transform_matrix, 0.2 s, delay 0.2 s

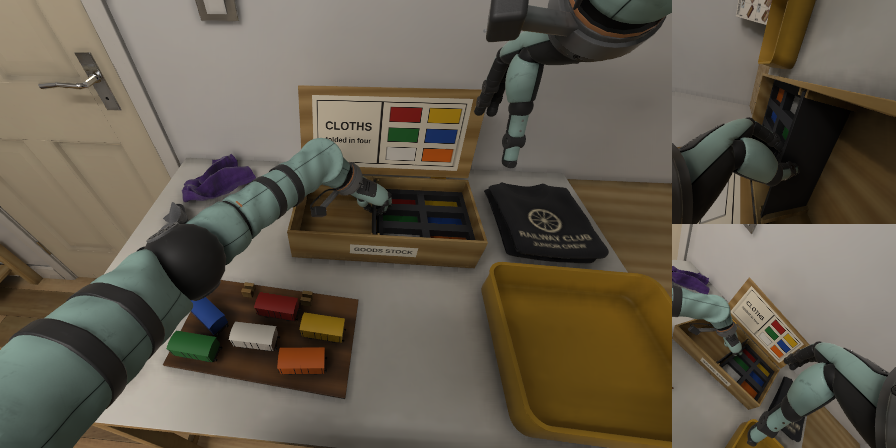R 467 -133 390, 0 0 -100, 100 0 0, 81, tips 13 -10 103, 18 89 104, 3 90 105. L 671 -30 69, 42 -8 -90, 11 99 -4, 1, tips 13 -32 104, 18 -46 105, 4 -45 106. Base. Head 5 38. Camera 159 6 564, 68 7 -73, 9 -100 -1
right matrix: 0.000 1.000 -0.002 0.467 1.000 0.000 0.001 -0.133 0.001 -0.002 -1.000 0.390; gripper: 0.081; thumb: 0.013 -0.010 0.103; index: 0.018 0.089 0.104; middle: 0.003 0.090 0.105
left matrix: -0.902 0.106 0.419 0.671 0.078 0.994 -0.083 -0.030 -0.425 -0.042 -0.904 0.069; gripper: 0.001; thumb: 0.013 -0.032 0.104; index: 0.018 -0.046 0.105; middle: 0.004 -0.045 0.106
base: 0.000 0.000 0.000
head: 0.088 0.664

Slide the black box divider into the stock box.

right matrix: 0.000 1.000 -0.003 0.467 1.000 0.000 0.000 -0.132 0.000 -0.003 -1.000 0.390
left matrix: -0.902 0.105 0.418 0.672 0.077 0.994 -0.083 -0.030 -0.425 -0.042 -0.904 0.067; gripper: 0.006; thumb: 0.013 -0.029 0.105; index: 0.018 -0.049 0.106; middle: 0.004 -0.049 0.106
